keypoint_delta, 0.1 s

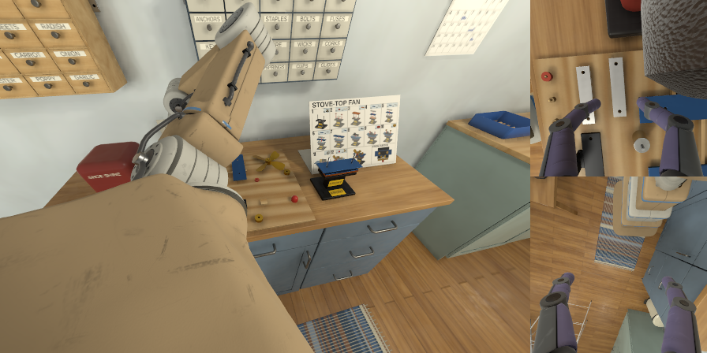R 329 265 -132, 0 100 0, -42 0 91, 126, tips 0 -74 146, 0 74 147. L -280 444 443, -24 97 -5, -15 1 99, 53, tips 0 35 146, 0 -34 147. Base. Head 65 42. Camera 520, 0 67 74, 100 0 0

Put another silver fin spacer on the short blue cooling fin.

R501500500 L499505500494498495497500504t500501500i500500500 B500500500
